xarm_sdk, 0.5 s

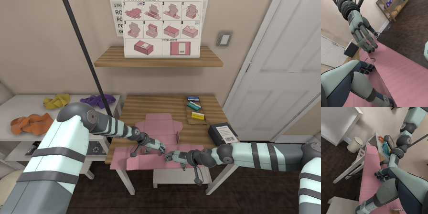R 403 -74 822, 6 13 -99, 43 89 15, 81, tips 12 -10 103, 18 89 104, 3 90 105, -11 90 102. L 483 32 793, 2 -3 -100, -5 100 -3, 81, tips 13 10 103, 18 -89 104, 3 -90 105, -11 -90 102. Base. Head 0 42. Camera 134 1 1456, 74 0 -67, 0 -100 0
right.set_servo_cartesian([402.9, -73.8, 822.1, 171.6, 0.1, 154.4])
right.set_gripper_position(850)
right.move_thumb(12.5, -10.3, 103.3)
right.move_index(17.7, 89.3, 104.0)
right.move_middle(3.1, 89.6, 105.3)
right.move_ring(-11.2, 90.3, 102.2)
left.set_servo_cartesian([483.3, 32.4, 792.8, -178.4, 0.9, -177.4])
left.set_gripper_position(850)
left.move_thumb(13.2, 9.9, 102.7)
left.move_index(17.8, -88.9, 104.2)
left.move_middle(3.2, -90.3, 105.1)
left.move_ring(-10.5, -90.1, 102.1)
base.move(0.0, 0.0, 0.0)
head.move(0.1, 41.9)

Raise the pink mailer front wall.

right.set_servo_cartesian([406.7, -81.2, 815.4, 172.9, -0.4, 153.0])
right.move_thumb(12.9, -10.3, 103.6)
right.move_index(17.6, 88.9, 104.0)
right.move_middle(3.3, 89.4, 105.3)
right.move_ring(-15.6, 79.0, 105.1)
left.set_servo_cartesian([478.8, 35.1, 781.4, -180.0, -0.1, -177.8])
left.set_gripper_position(760)
left.move_thumb(11.2, 4.8, 103.7)
left.move_middle(7.2, -78.5, 107.1)
base.move(0.1, 0.0, 0.0)
